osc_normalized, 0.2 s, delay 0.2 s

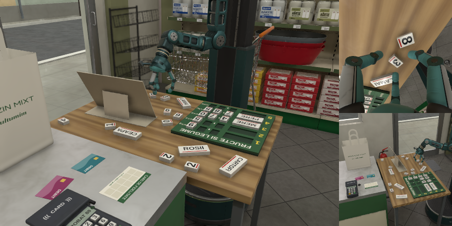R 390 -81 53, 0 0 -100, -100 -6 0, 67, tips 0 -41 153, 36 21 153, -37 21 153. Base. Camera 1302 751 500, -69 -59 -42, -65 76 0

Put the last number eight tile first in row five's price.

[-0.003, -0.058, -0.029, 0.003, -0.002, -0.044, 0.09, 0.000, 0.000, 0.000, 0.000, 0.000, 0.000, 0.000, 0.000, 0.000, 0.000, 0.000, 0.000]
